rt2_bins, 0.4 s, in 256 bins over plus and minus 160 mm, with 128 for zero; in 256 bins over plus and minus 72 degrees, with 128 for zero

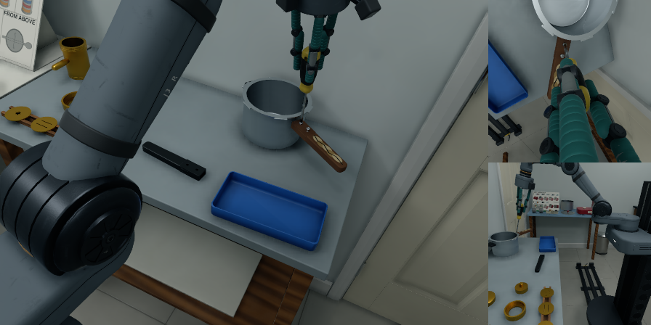R 699 -131 256, 23 -5 -97, 90 39 19, 31. Base. Camera 66 -242 592, 68 23 -69, 41 -91 10

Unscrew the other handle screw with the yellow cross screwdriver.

0 128 128 135 138 128 87 255 128 128 128
